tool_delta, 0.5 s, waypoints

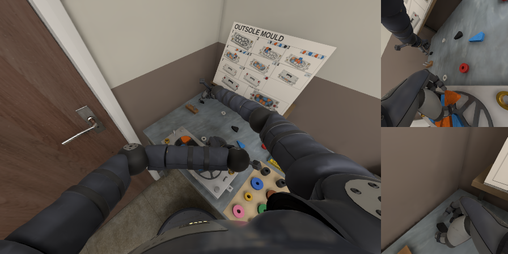R 74 591 717, -50 84 22, 37 -2 93, 24, tips 15 20 125, 15 73 125, 7 43 75, -10 40 66, -21 39 60. L 98 557 284, -37 93 8, -16 2 -99, 22, tips 15 -21 124, 15 -70 125, 6 -44 65, -10 -42 57, -22 -41 52. Base. Head -14 52. Camera 630, 0 79 61, 100 0 0

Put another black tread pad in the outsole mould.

R488500516501499500490t500506499i500493500m500500500r500500500l500500500 L500500500500500500485t501494499i501507499m500500501r499500501l501501501 B500500500 E500500
